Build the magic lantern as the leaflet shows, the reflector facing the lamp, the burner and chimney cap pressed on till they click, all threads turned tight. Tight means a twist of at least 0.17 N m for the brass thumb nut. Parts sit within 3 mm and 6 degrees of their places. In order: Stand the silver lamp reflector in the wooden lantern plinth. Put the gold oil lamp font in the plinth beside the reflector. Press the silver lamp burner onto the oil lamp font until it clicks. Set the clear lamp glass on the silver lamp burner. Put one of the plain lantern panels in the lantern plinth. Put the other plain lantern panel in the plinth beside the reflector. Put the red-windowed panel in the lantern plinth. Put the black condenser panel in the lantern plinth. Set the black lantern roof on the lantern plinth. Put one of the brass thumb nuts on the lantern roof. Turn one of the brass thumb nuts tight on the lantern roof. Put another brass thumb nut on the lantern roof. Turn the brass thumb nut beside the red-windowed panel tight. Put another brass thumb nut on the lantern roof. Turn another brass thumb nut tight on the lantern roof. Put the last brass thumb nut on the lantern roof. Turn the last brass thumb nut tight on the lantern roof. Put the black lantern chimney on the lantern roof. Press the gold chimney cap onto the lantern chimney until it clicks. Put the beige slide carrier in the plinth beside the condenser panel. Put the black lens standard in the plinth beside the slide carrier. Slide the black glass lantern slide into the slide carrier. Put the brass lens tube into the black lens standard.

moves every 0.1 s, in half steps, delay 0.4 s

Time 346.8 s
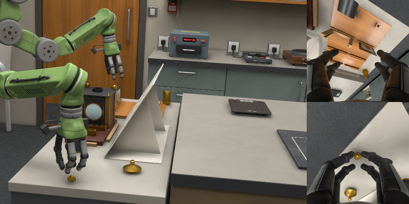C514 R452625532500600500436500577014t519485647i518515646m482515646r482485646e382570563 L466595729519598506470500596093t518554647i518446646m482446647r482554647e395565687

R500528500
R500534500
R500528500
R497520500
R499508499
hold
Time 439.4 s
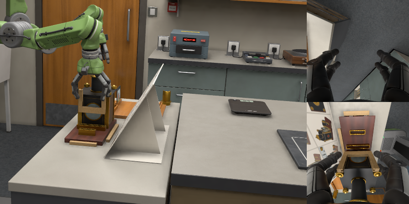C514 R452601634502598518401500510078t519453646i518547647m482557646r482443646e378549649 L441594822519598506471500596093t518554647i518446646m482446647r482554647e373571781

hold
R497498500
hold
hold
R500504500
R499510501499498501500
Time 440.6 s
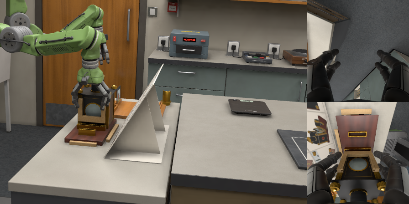C514 R452608634501599517400499509078t519453646i518547647m482557646r482443646e378552650 L441594822519598506471500596093t518554647i518446646m482446647r482554647e373571781

R497500500
R499502499
R499506499
R499508499
R497510500
R497510500
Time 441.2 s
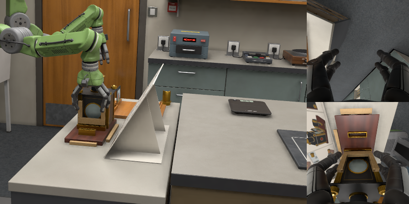C514 R452609634501599517400500510078t519453646i518547647m482557646r482443646e378552650 L441594822519598506471500596093t518554647i518446646m482446647r482554647e373571781

R497510500
R499508499
R497508500
R497508500
R497508500
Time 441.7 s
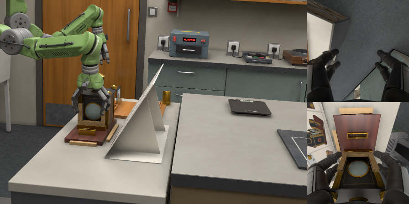C514 R452612634501599517400499509078t519453646i518547647m482557646r482443646e378554650 L441594822519598506471500596093t518554647i518446646m482446647r482554647e373571781

R499504499
hold
hold
hold
hold
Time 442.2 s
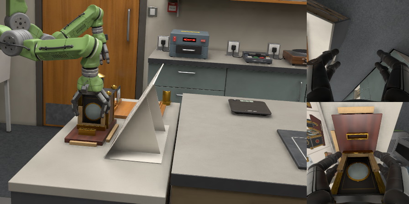C514 R452614634501599517400500510078t519453646i518547647m482557646r482443646e378555650 L441594822519598506471500596093t518554647i518446646m482446647r482554647e373571781

hold
R499502501
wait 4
Rt500492500i500508500m500457496r500543496
Rt500487500i500513500m500462499r500538499
R499500499t500484500i500516500m500467503r500532503
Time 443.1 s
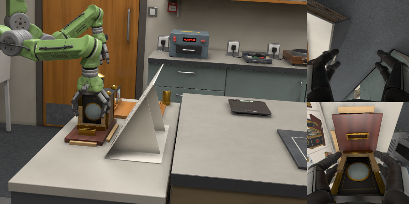C514 R452614634501599517400500509078t519453646i518547647m482557646r482443646e378555650 L441594822519598506471500596093t518554647i518446646m482446647r482554647e373571781

Rm500469503r500531503
Rm500470503r500529503
Rm500471502r500527502
Ri500501500m500472502r500525502
Rm500474502r500524502
Rm500475502r500522502
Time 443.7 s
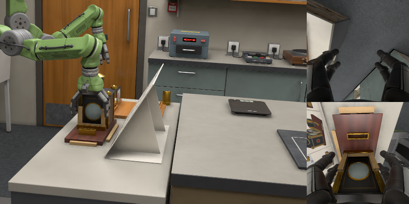C514 R452614634502599517400500510112t519436646i518564647m482558648r482444649e378554649 L441594822519598506471500596093t518554647i518446646m482446647r482554647e373571781

Rm500477502r500520502
Rm500478502r500519501
Rm500480501r500517501
Rm500481501r500515501
R497502500m500482501r500514501
Rm500484501r500512500
R497500500m500486501r500511500
R499498499m500487501r500510500
R499496499499500499500m500489501r500509501
Rm500491501r500507501
Rm500492500r500506500
Rm500493500r500504500
Rm500495500r500503500
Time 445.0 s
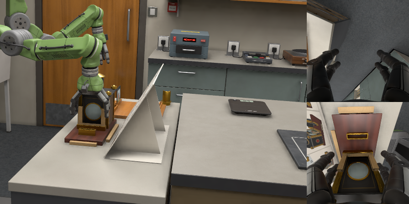C514 R452614634501599517400499509114t519435646i518565647m482558649r482442648e378554650 L441595822519598506471500596093t518554647i518446646m482446647r482554647e373571781

Rm500496500r500502500
Rm500497500r500501500
Rt500499500i500501499m500500501r500499500
R497498500i500501499m500501500r500498500
Ri500501500m500502500r500497500
Rm500504499r500495499
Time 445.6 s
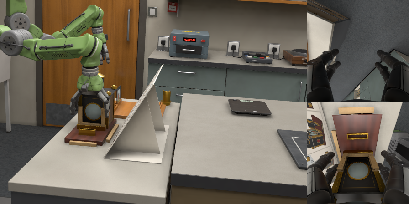C514 R452613634501599516400500509114t519435646i518565647m482558647r482441647e378554650 L441594822519598506471500596093t518554647i518446646m482446647r482554647e373571781

Rm500506499
Rr500496499
R497498500
R497488500r500499500
R499474499m500501500
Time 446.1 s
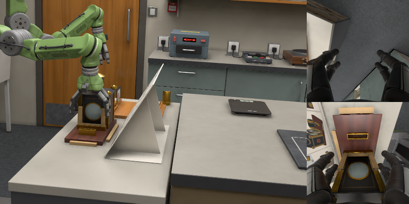C514 R452613634502599516400500510116t519434646i518566647m482564647r482436647e378554650 L441594822519598506471500596093t518554647i518446646m482446647r482554647e373571781

R497454500
R497436500t500503500i500498500m500498500r500503500
R499428501t500509500i500492500m500492500r500508500
R499426501t500512500i500488500m500489500r500512500
R501426510500504503500t500509500i500488500m500489500r500512500
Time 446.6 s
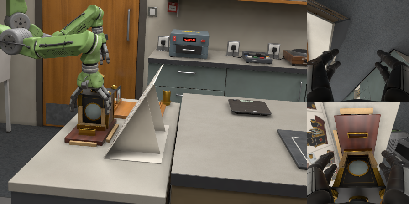C514 R452608634502599516400500510116t519434646i518566647m482566647r482434647e378552650 L441594822519598506471500596093t518554647i518446646m482446647r482554647e373571781

R504426527500512503500t500506500i500488500m500489500r500512500
R511428557499522504500t500504500i500488500m500489500r500512500
R517432585497532506500t500505500i500488500m500489500r500511500
R518442606497544508500t500507500i500495500m500495500r500505500e517470542
R515454617496556510500t500508500i500496500m500495500r500504500e515472550
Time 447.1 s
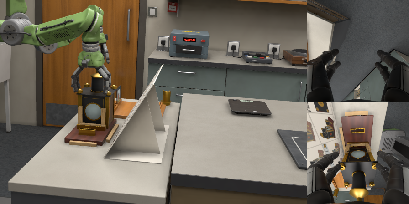C514 R452587637502599516401500514088t519447646i518551647m482552647r482449647e379543650 L441594822519598506471500596093t518554647i518446646m482446647r482554647e373571781

R510472623494568508500t500504500i500499500m500499500r500501500e510484552
R501488623494578508500t500501500i500491499m500491499r500509499e507494555
R493506620494582508500t500501500i500499500m500498500r500501500e501506552
R484522615493582507500t500504500i500496500m500496500r500504500e497514551
R474542610494580506500i500503500m500502500r500497500e489524548
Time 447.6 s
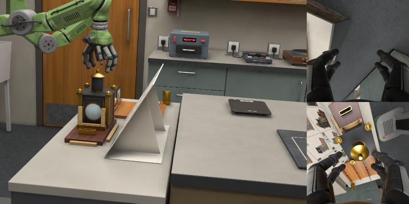C514 R457574666501599510418495558068t519457646i518541647m482542647r482459647e382536663 L441595822519598506471500596093t518554647i518446646m482446647r482554647e372571781

R467558603496574504500i500502500r500498500
R459572592496560501500
R453578580497548500500
R455576562500534500500
R462566544500522500500
